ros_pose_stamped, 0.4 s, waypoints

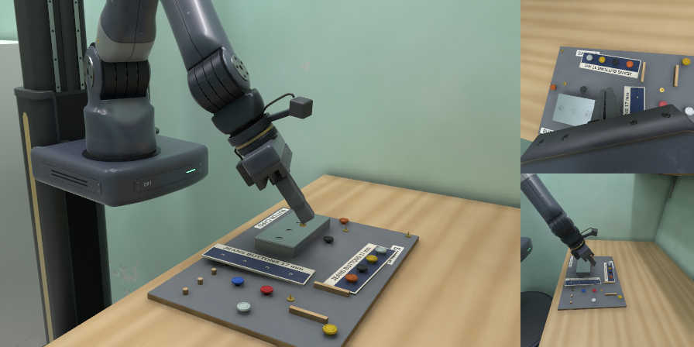R 566 -71 85, 48 29 -83, 52 -86 0, 1. Camera 934 -668 355, -58 76 -29, 80 61 2
pose: {position: {x: 0.5661, y: -0.0709, z: 0.0851}, orientation: {x: -0.921, y: -0.257, z: -0.283, w: 0.077}}
gripper: {position: 0.0007}

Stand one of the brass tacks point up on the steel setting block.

pose: {position: {x: 0.5195, y: 0.0067, z: 0.0751}, orientation: {x: -0.899, y: -0.327, z: -0.274, w: 0.101}}
gripper: {position: 0.0000}
